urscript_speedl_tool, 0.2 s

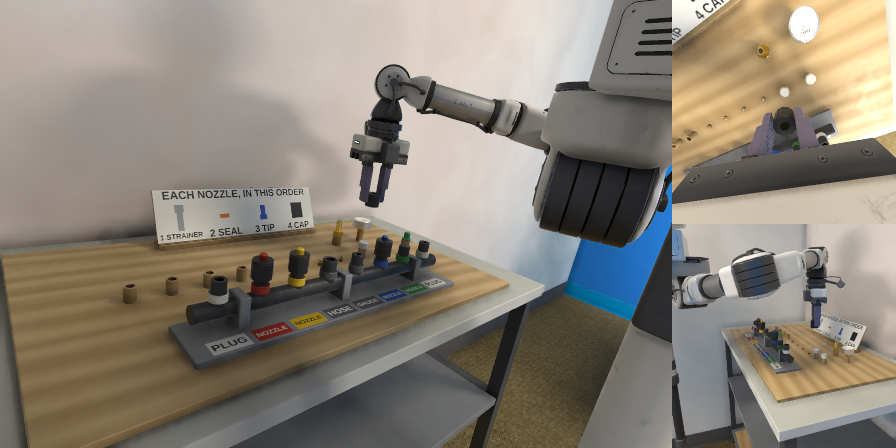R 99 160 807, 0 100 1, 89 0 45, 28. Base. Camera 312, 4 28 96, 99 -14 0

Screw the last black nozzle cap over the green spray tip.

speedl(in_tool([-0.230, -0.017, -0.020, 0.00, 0.00, -1.80]), a=5)
rq_move(207)
set_base([0.000, 0.000, 0.00])
